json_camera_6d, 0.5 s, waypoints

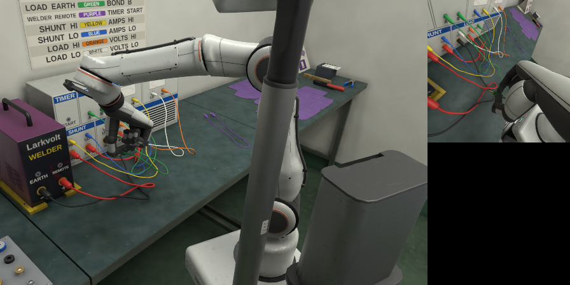R -269 40 1016, -16 92 35, 49 -23 84, 0, tips 25 53 154, 26 78 156, 9 64 89, -14 61 79, -31 60 72. Base. Camera 717, 8 -87 -49
{"arm": {"position": [-0.269, 0.040, 1.016], "rotation": [-0.855, -0.307, 0.418, 0.493, -0.232, 0.839], "gripper": 0.000, "thumb": [0.025, 0.053, 0.154], "index": [0.026, 0.078, 0.156], "middle": [0.009, 0.064, 0.089], "ring": [-0.014, 0.061, 0.079], "little": [-0.031, 0.060, 0.072]}, "base": [0.000, 0.000, 0.000]}

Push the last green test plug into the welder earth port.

{"arm": {"position": [-0.379, 0.098, 0.946], "rotation": [-0.738, -0.536, 0.410, 0.639, -0.360, 0.679], "gripper": 0.000, "thumb": [0.028, 0.076, 0.141], "index": [0.031, 0.056, 0.142], "middle": [0.009, 0.064, 0.089], "ring": [-0.014, 0.060, 0.079], "little": [-0.031, 0.060, 0.072]}, "base": [0.000, 0.000, 0.000]}
